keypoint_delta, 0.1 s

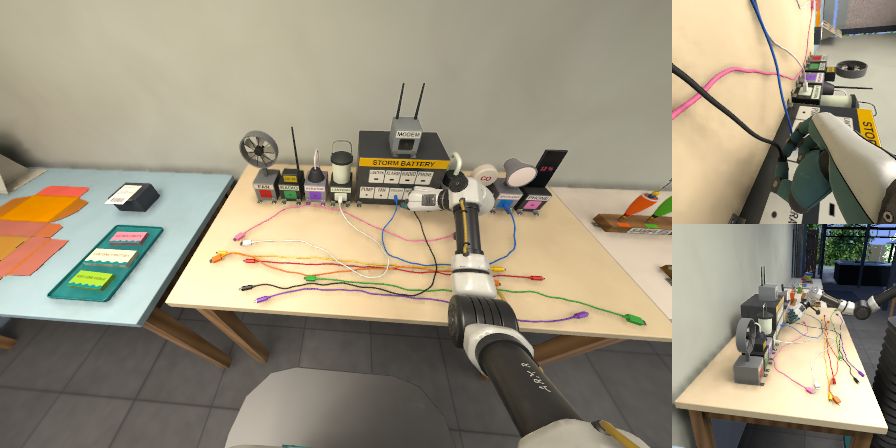R 263 535 580, 4 68 73, -100 0 5, 2, tips 18 34 107, 18 57 109, 7 45 62, -11 43 55, -22 42 50. Base. Camera 582, 0 74 68, 100 1 0

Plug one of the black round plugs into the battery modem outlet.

R501503512495500500504500500t501517491i504484490m500500500r500500500l501499501 B500500500
